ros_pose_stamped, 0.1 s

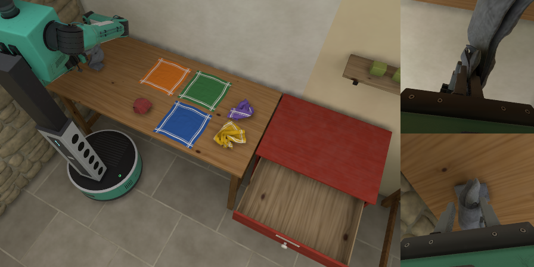R 559 103 982, -1 15 -99, -36 -92 -13, 45. L 503 112 966, 93 -35 -10, 35 94 -1, 4. Base. Camera -707 -1181 2385, 48 20 -85, 33 -94 -4
right_pose: {position: {x: 0.5593, y: 0.1026, z: 0.9822}, orientation: {x: -0.981, y: 0.180, z: 0.020, w: 0.072}}
right_gripper: {position: 0.0449}
left_pose: {position: {x: 0.5027, y: 0.1123, z: 0.9661}, orientation: {x: 0.130, y: 0.729, z: -0.123, w: 0.661}}
left_gripper: {position: 0.0039}
base: {forward: 0.0000, left: 0.0000, turn_left: 0.000}

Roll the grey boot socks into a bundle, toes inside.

right_pose: {position: {x: 0.5669, y: 0.0991, z: 0.9872}, orientation: {x: -0.981, y: 0.180, z: 0.021, w: 0.072}}
right_gripper: {position: 0.0499}
left_pose: {position: {x: 0.5028, y: 0.1122, z: 0.9662}, orientation: {x: 0.129, y: 0.728, z: -0.123, w: 0.661}}
left_gripper: {position: 0.0000}
base: {forward: 0.0000, left: 0.0001, turn_left: 0.000}
